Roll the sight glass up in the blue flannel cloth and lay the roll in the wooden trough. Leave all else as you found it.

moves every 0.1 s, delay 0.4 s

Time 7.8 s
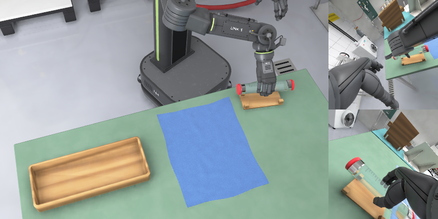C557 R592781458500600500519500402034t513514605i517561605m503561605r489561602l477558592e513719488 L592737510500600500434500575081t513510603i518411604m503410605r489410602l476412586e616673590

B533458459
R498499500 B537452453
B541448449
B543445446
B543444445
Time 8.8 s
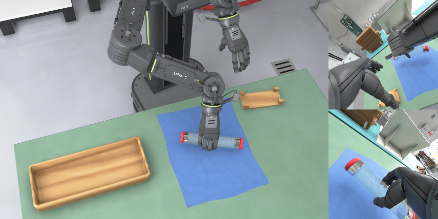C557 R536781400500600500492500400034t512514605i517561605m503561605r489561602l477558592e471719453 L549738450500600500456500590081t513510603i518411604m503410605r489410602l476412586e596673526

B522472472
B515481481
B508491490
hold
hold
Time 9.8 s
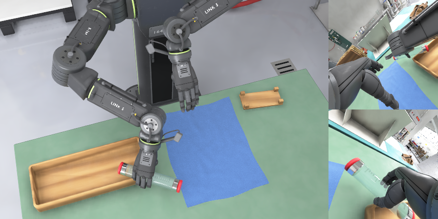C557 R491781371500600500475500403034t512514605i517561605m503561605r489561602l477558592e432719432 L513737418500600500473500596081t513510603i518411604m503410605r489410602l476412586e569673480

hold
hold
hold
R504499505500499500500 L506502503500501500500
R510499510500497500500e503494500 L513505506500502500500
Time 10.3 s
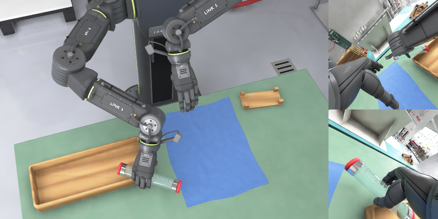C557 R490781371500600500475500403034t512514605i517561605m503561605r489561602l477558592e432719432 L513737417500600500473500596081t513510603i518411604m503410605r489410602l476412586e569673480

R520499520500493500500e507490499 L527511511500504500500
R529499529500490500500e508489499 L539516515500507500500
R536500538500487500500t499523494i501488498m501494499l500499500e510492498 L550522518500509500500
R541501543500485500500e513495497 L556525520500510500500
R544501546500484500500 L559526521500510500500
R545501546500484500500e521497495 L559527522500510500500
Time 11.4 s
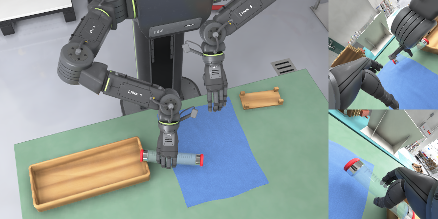C557 R509782390500600499498499400034t512514605i518561605m504561605r489561602l477559592e439715431 L539749426500600499489501599081t513510603i518411604m503410605r489410602l476412586e596677489

R541505542500485500500e534504497 L558527521500510499500e552565550
R532514534500488500500e529509497 L556525520500510499500e539557552
R522521524501492499500e523514497 L550523518500509500500e528549550
R510523513 L538518515500507499500e517537539
R503519505500498499500 L526512510
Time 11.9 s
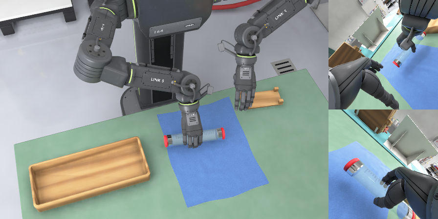C557 R528783410500600500522500402034t512514605i518561605m504561605r489561602l477559592e452711430 L563761435499600500504500600081t513510603i518411604m503410605r489410602l476412586e622695504

R499512502500499500500 L513506506500502499500
hold
R499501501
hold
Rt501523494i499488497m500494498
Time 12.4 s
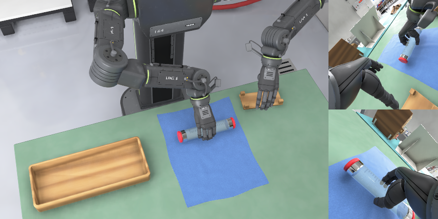C557 R538791419500600500533500406034t512514605i518561605m504561605r489561602l477559592e461716429 L583770442500600499516501599081t513510603i518411604m503410605r489410602l476412586e634714523

L499499500
hold
hold
R497499500
hold
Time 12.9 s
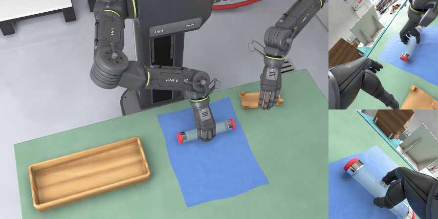C557 R538792419500600500534500406034t512514605i518561605m504561605r489561602l477559592e461717428 L585771443500600500516500599081t513510603i518411604m503410605r489410602l476412586e634716525

hold
hold
hold
R499502500
R499505500
R499507500
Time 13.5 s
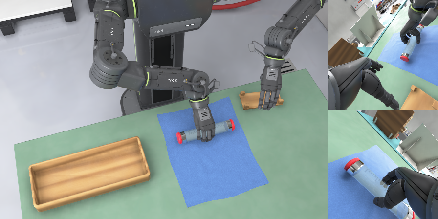C557 R537792419500600500534500406034t513514605i518561605m504561605r489561602l477559592e461717428 L585771442500600500516500599081t513510603i518411604m503410605r489410602l476412586e634716525

R499507501t500517496i500491498m500495499
R499505501t500506499i500497499m500498499r500499500l500499500
Rt500499500i500501500m500501500r500501500l500501500
Rt500499500i500502500m500502500r500502500l500502500
Rt500499500i500502500m500502500r500503500l500503500
Rt500498500i500502500m500503500r500503500l500503500
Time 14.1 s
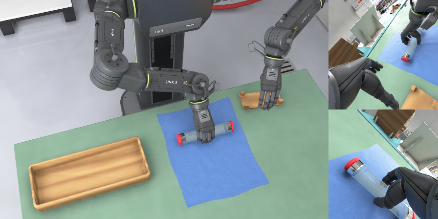C557 R538795419500600500534500406035t513514604i518561605m503561605r489561602l477559592e461719428 L585771442500600500516500599081t513510603i518411604m503410605r489410602l476412586e634716525

Rt500495500i500505500m500506500r500506500l500507500
Rt500495500i500507500m500507500r500507500l500509500
Rt500497500
hold
R499498501t500499500i500502500m500502500r500502500l500505500
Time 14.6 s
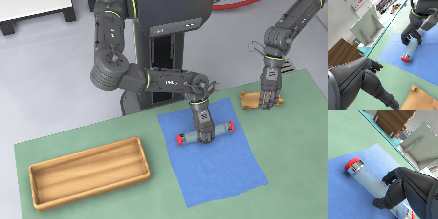C557 R538795419500600500534500406041t513511605i518564605m503564605r489564602l477562592e462719428 L585771442500600500516500599081t513510603i518411604m503410605r489410602l476412586e634716525

R499494501t500498500i500503500m500504500r500504500l500503500
R499488501m500503500r500503500
R498476501l500501500e495484502
R495466502500498499500l500501500e488478503
R481465508500493499500e474475505
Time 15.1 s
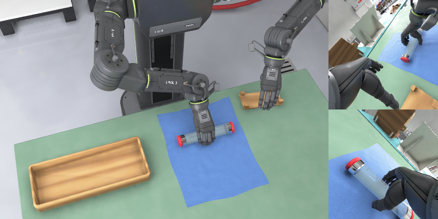C557 R538795419500600500534500406052t513507605i518571605m503571605r489571602l477573592e461719428 L585771442500600500516500599081t513510603i518411604m503410605r489410602l476412586e634716525

R466471515500488500500l500501500
R456480519500485500500
R456487519500484500500
R465492515500487500500
R476496511500491501500
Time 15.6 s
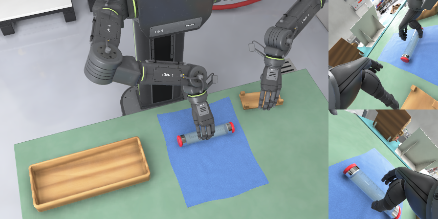C557 R535785420501600500538500407055t513505605i518573605m503573605r489574602l477574592e458713429 L585771442500600500516500599081t513510603i518411604m503410605r489410602l476412586e634716525

R487498506
hold
R498499501501499500500
hold
R499499501
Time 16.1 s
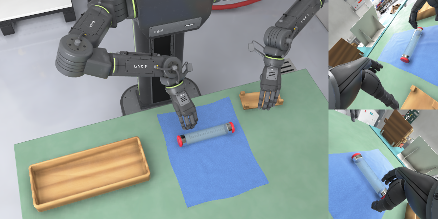C557 R520780426501600499554499416056t513505605i518573605m503573605r489574602l477576592e438709432 L584770442500600500516500599081t513510603i518411604m503410605r489410602l476412586e634716525

hold
R499500501 Lm500501500
Li498500500m500513500r500507501l500501501
Li497500500m500540488r500532497l501517506
Li496500500m501547471r501553476l505544499
Li497500500m502537460r502547460l506553476
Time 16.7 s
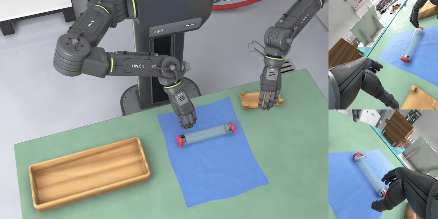C557 R519780427500600500555500417056t513505605i518573605m503573605r489574602l477576592e436709433 L584771442500600500516500599081t513510603i518411604m503410605r489410602l476412586e634716525

Li498500500m502516468r502525458l504537460
Lr501505475l501513466
Lr500500492l500499485
Lr500500496l500499496
Rt500499500i500501500 Lr500500498l501500498
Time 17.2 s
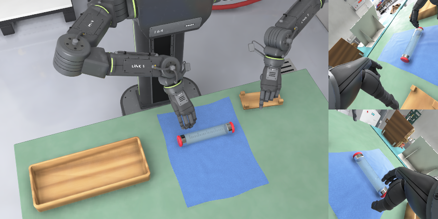C557 R519780427500600500555500417056t513505605i518573605m503573605r489574602l477576592e436709433 L584771442500600500516500599062t513510603i514411604m505461572r491465573l482463577e634716525

Rt500496500i499505500m500490497r500495499l500499500
Rt500491500i497510500m501471483r501477492l502484502
Rt500487499i496513499m501466468r502462472l505464491
Rt500488498i496511498m501475465r502467460l505461470
Rt500492499r502482466l502475457
Rr501496482l500494468
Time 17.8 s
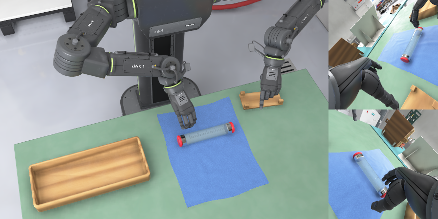C557 R519780427500600500555500417056t513503605i517576605m503568604r489571602l477574592e436709433 L585771442500600500516500599061t513511603i513411604m505463563r492466556l482467551e634716525

Rm501499495l499501485
Rm500500496r500500496l501500496
R498500502t500505502i500489502r500501496l501500498 L497501501t500495501i500505501
R497502503t500511502i500484502m500500498 L492503502500499500500t500489501i500511501
R494505505t500516501i500484501 L483508503500498500500t500489501i500511501
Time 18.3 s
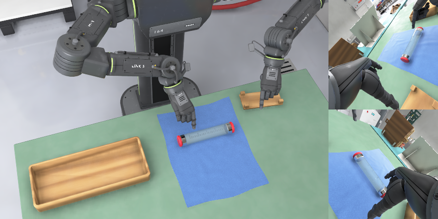C557 R519780427500600500555500417061t513489603i513589604m505537566r492533560l482532553e436709433 L585771442500600500516500599061t513511603i513411604m505463563r492466556l482467551e634716525

R491508508t500510500i500488500 L472513504501497500500t500487500i500512500
R487512511i500496500 L462519504501495500500t500488500i500511500
R483516514t500502499i500496500e492508501 L453524505501494500500t500495500i500506500
R483519515500500501500t500502498e493510500 L448527506500493500500t500494500i500505500
R485520513t500504500i500500499e494511499 L445528506500493500500t500491500i500509500m500500499r500500499l500500499
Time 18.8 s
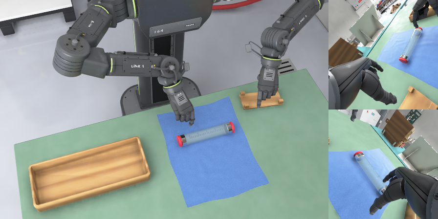C557 R518781428500600500555500417042t512500605i513573605m505536562r492534556l483532550e435709433 L582772443500600500515500599045t513500605i513422605m505463563r492466556l482467551e634715523

R489519510i500493499r500500499l500500499 L450528506500494500500t500499500i500502500m500501500r500499500
R493518508t500501500i500499500r500499500 L458527506500495501500t500497500i500505500r500499500
R496518506t500502500 L471526505500496501500t500502500i500497500r500500501
R498518505t500503500 L482526505
R499516503t500501500i500499500 L491525504m500499500e491516485
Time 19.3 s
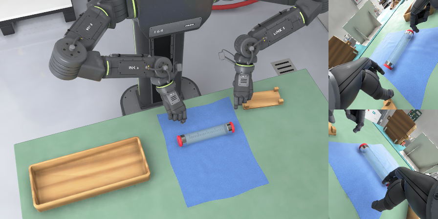C557 R512788433500600500555500417033t513507605i513568605m505536562r492534556l483532550e432713433 L562783445500600501506499600026t513487605i513435605m505463562r492466555l482467550e629715504

R499513502t501509499i501490499m500500499r500501498l500501499 L496521504
R499508501t500501499i500501500m500501500r500501500l500500501 L499515503
Rm500500501l500500501 Lr500500499
Rm500500501
L500500501
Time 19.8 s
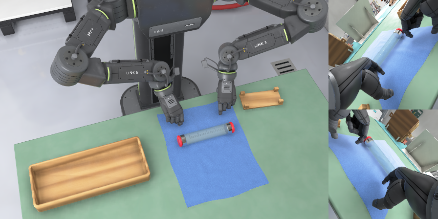C557 R511796434499600500555500417029t513510605i513566605m505536562r492533556l482532550e432719432 L552794446500600502502498600028t513489605i513433605m505464563r492466556l482467550e621722488

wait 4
R501499502
L500499501
hold
R500500501
hold
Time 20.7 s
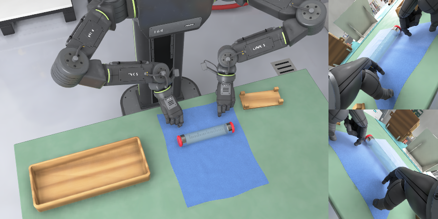C557 R511797434499600500555500417029t513511604i513567605m505537563r492534556l482533550e433721432 L552797447500600501502499600028t513489605i513433605m505463563r492466555l482467550e620724487

hold
R500501501 L499501501
R500504501 L499504501
R500506501 L500506501
R499506501 L500506501
R499506501 L500506501
Rt500500501
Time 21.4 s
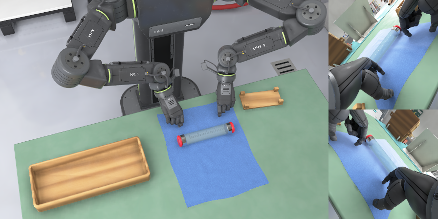C557 R511797435500600500555500417029t513511604i513567605m505537563r492534556l482533550e433721432 L552797447500600501502499600028t513489605i513433605m505463563r492466555l482467550e620724487

R499504500 L500504500i500499500
Lt500501500
hold
R499504500 Li499498501
hold
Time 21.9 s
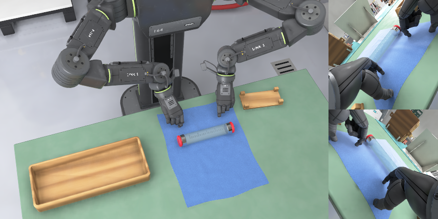C557 R511798435500600499555500417028t512512604i512568605m505537563r492534556l482533550e433722432 L551798447500600500502500600028t512489604i513433605m505463563r492466555l482467550e620725487

hold
Rt500504500i500495500 Lt500495500i500505500
R499503500 L501503501
Rt500505500 Lt500495500
Ri500495500 Lt500495500i500505500
Ri500495500 L500504502i500505500
Rt500501500 Lt500496500i500505500
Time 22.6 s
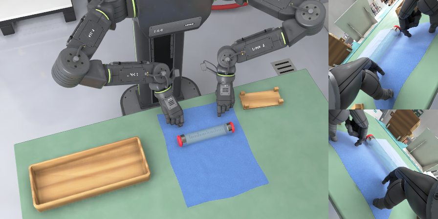C557 R511798435500600500555500417028t513512605i512567605m505537563r492534556l482533550e433722432 L551798446500600500502500600027t512488604i512434605m505463563r492466555l482467550e620725487

Rt500499500i500495500 Lt500496500i500506500
Ri500495500 L501503502t500496500
Ri500495500 Lt500496500i500507500
R499503501i500494500 Lt500496500
Lt500496500i500508499
Ri500493500 Lt500496500i500509499
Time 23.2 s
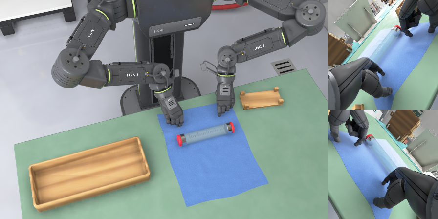C557 R511798435500600500555500417024t512513605i512564605m505537563r492534556l482533550e433722432 L551798446500600500502500600020t512482605i512436606m505463563r492466555l482467550e620725487

L500504502t500496500
Ri500492499 Lt500496500
Ri500490499 Lt500496500i501507500
Ri501490499 Lt500496500i501507500
Lt500495500i501508500
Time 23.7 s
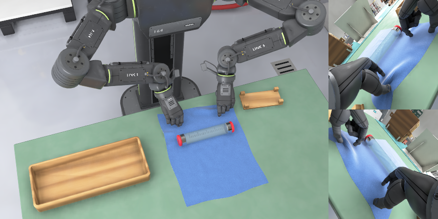C557 R511798434500600499555500417025t512512605i512563606m505536563r492534556l482533550e433722432 L551798446499600500502500600013t513477605i512439606m505463563r492466555l482467550e620725487

Ri501492500 L500504503t500495500i501510499
Lt500495500i501511499
Ri501491499 Lt500495500i501511499
Ri501488499 L501503503t500495500i501510499
Lt500495500i502511498
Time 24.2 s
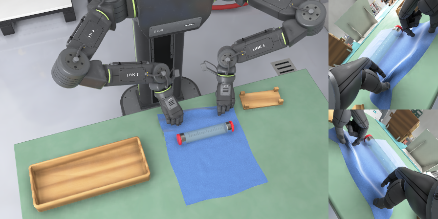C557 R511798434500600499555499417022t512512605i512557606m505536563r492534556l482533550e433722432 L551797446500600500502500600006t513471605i512442607m505463563r492466555l482467550e620725487

R498503502i501488498 L501504503t500494499i501506498
Rt500503500i501491498 Li501508498
Rt501509499i502488496m500500499r500500499l500500499 Lt501491496i502514496m500500498r500500499l500500499
R499503501t501515498i503484494m500500497r500500497l500500498 Lt501486494i503519493m500500497r500500497l500500498
Rt501517497i503482493l501500498 Lt502484493i504520492l501500498
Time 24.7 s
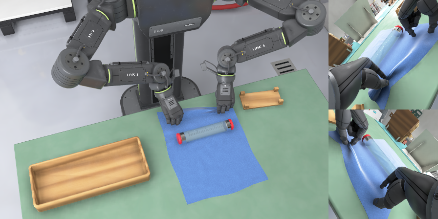C557 R511798434500600499555499417019t512512605i513552607m505536563r492534556l482533550e433722432 L551797446499600500502500600000t513464605i513451607m505463563r492466555l482467550e620725487

Rm500500497l501500498 Li503520492m500500497l501500498
R500503500t501513497i501490494m500500497r500500498l501500498 Lm500500497r500500498l501499498
Rr500500498 Lr500500498l500500498
Rt501514497m500500497r500500498l500500498 Li503519492m500500497r500500498l500500498
R499503500r500500498l500500498 Lr500500498l500500498
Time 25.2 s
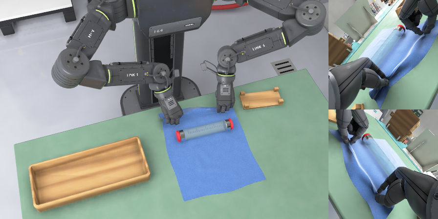C557 R511798435500600500555500417000t513523603i516534602m505537560r492534553l482533549e433722432 L551798446499600501502499600000t512464605i513453606m505463560r492466553l482467548e621725487

Ri502490495m500500497r500500498 Lm500500498r500500498
Rr500500498l500500498 L500504501m500500498r500500498
Rm500500498r500500498l500501498 Lm500500498r500499498l500499499
Rt501514496m500501498 Lm500500498
Rr499501499 Lm500499498l500499499
